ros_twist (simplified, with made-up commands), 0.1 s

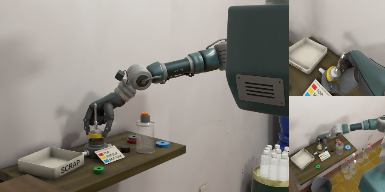R 593 90 76, -14 38 -92, 92 40 2, 26, tips 15 18 124, 16 74 125, 6 44 71, -10 40 63, -21 39 57. Base. Camera -334 798 412, 70 -69 -19, -70 -71 0

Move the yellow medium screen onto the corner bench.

twist: {linear: {x: 0.000, y: 0.001, z: 0.006}, angular: {x: 0.00, y: 0.00, z: 0.00}}
gripper: {position: 0.011}
thumb: {thumb_x: -0.004, thumb_y: 0.013, thumb_z: -0.002}
index: {index_x: -0.002, index_y: -0.014, index_z: 0.000}
middle: {middle_x: 0.000, middle_y: 0.000, middle_z: 0.000}
ring: {ring_x: 0.000, ring_y: 0.000, ring_z: 0.000}
little: {little_x: 0.002, little_y: 0.005, little_z: -0.011}
cmd_vel: {linear: {x: 0.000, y: 0.000}, angular: {z: 0.00}}
